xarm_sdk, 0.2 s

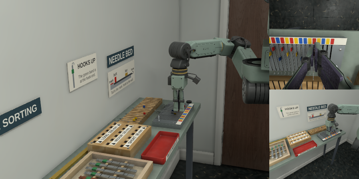R 537 -32 62, 0 0 -100, -2 100 0, 1. Base. Camera 220 1232 523, 37 -89 -28, -93 -37 -3
arm.set_servo_cartesian([537.2, -31.6, 61.8, 179.9, 0.2, -178.7])
arm.set_gripper_position(5)
base.move(0.0, 0.0, 0.0)

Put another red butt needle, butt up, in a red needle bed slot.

arm.set_servo_cartesian([536.3, -31.3, 55.6, 179.8, 0.0, -178.6])
arm.set_gripper_position(0)
base.move(-0.1, 0.1, 0.0)
